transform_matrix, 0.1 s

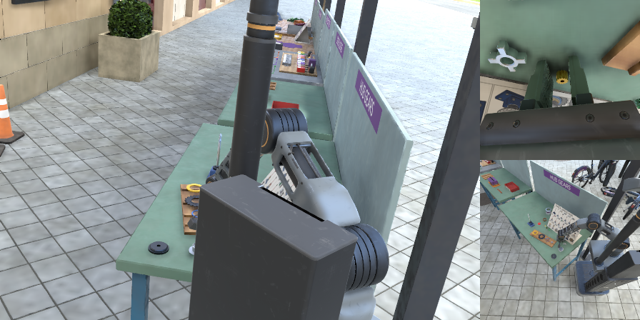R 246 494 866, 23 -2 -97, 6 100 -1, 23. Base. Camera -630 -393 1617, 66 66 -37, 73 -67 11
matrix: -0.972 0.064 0.226 0.246 0.062 0.998 -0.020 0.494 -0.226 -0.005 -0.974 0.866; gripper: 0.023
base: 0.000 0.000 0.000

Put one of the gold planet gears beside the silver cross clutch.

matrix: -0.972 0.065 0.226 0.248 0.062 0.998 -0.020 0.495 -0.227 -0.005 -0.974 0.879
